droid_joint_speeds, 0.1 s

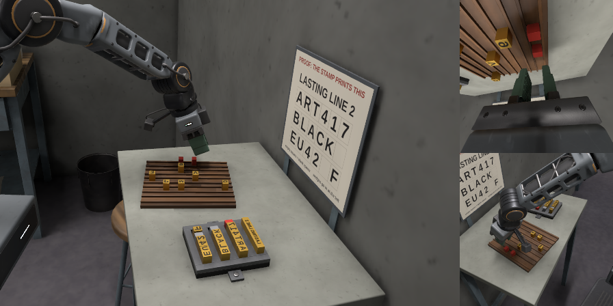R joints -41 40 84 -21 40 52, 530 357 930, 39 3 -92, -7 100 0, 23. Torso joints 477. Camera 512 -533 1369, 9 89 -45, 99 -6 8

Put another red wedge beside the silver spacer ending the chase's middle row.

[-0.04, 0.04, -0.01, -0.03, -0.02, 0.06, 0.76, 0.000]
